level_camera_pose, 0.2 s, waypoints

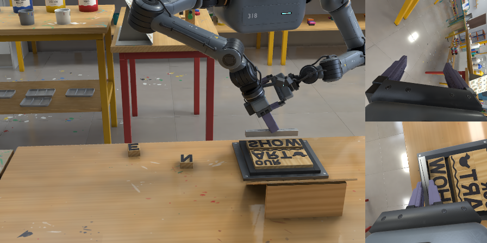R 285 687 1486, 50 87 3, 5 0 -100, 17. L 285 718 1811, -87 49 8, -33 -70 63, 94. Base. Camera 760, 0 41 91, 100 1 0
R571672622550587503505500400017 L571680703413549508467430563094 B500500500

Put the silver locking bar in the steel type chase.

R571672622550587503505500400000 L571680703413549508466431564094
